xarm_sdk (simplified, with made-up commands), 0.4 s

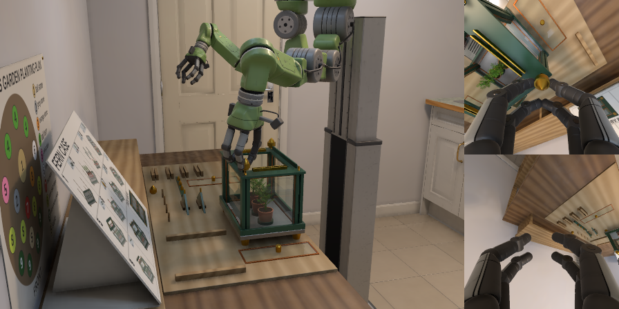R 499 -349 329, 49 41 -77, -64 77 0, 32, tips 18 -24 146, 18 25 147, -18 24 147, -18 -24 147. L 513 596 231, 14 -15 -98, 71 71 -1, 18, tips 18 17 146, 18 -17 146, -18 -5 142, -18 7 143. Base. Camera 787 1635 550, -23 -93 -27, -97 24 -1
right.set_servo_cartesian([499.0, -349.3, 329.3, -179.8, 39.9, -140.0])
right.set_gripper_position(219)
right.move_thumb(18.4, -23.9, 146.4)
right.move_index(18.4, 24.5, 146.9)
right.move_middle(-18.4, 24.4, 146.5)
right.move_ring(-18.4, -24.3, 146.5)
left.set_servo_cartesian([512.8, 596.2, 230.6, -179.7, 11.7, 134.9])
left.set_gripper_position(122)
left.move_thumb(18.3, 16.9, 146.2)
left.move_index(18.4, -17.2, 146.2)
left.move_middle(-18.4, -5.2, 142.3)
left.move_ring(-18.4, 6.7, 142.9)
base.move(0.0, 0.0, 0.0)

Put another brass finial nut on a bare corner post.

right.set_gripper_position(220)
right.move_index(18.4, 24.6, 147.0)
right.move_middle(-18.4, 24.3, 146.6)
right.move_ring(-18.4, -25.3, 146.9)
left.set_servo_cartesian([513.3, 595.6, 220.1, -179.9, 11.8, 134.6])
left.set_gripper_position(20)
left.move_thumb(18.4, 3.9, 141.5)
left.move_index(19.4, 1.6, 138.9)
left.move_middle(-18.4, 1.0, 139.2)
left.move_ring(-18.4, -0.4, 139.8)
base.move(0.1, -0.1, 0.0)
